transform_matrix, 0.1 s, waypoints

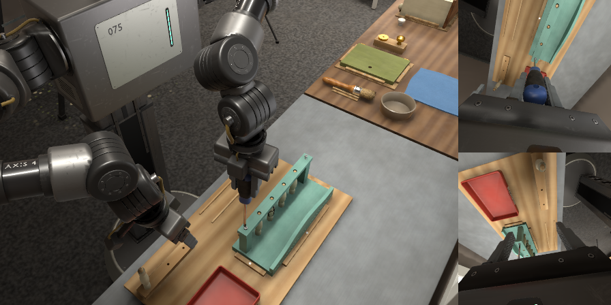R 458 -210 205, -4 31 -95, -99 -13 0, 84. L 525 -69 282, 0 0 -100, 96 28 -1, 33. Base. Camera 860 -433 925, -49 47 -74, 71 71 -2
right matrix: 0.122 -0.992 -0.040 0.458 -0.943 -0.129 0.307 -0.210 -0.310 0.000 -0.951 0.205; gripper: 0.084
left matrix: -0.277 0.961 -0.005 0.525 0.961 0.277 -0.001 -0.069 0.000 -0.005 -1.000 0.282; gripper: 0.033
base: 0.000 0.000 0.000

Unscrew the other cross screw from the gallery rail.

right matrix: 0.122 -0.992 -0.040 0.458 -0.943 -0.129 0.308 -0.210 -0.310 0.001 -0.951 0.204
left matrix: 0.564 0.826 0.000 0.524 0.826 -0.564 -0.002 -0.068 -0.001 0.001 -1.000 0.283; gripper: 0.000
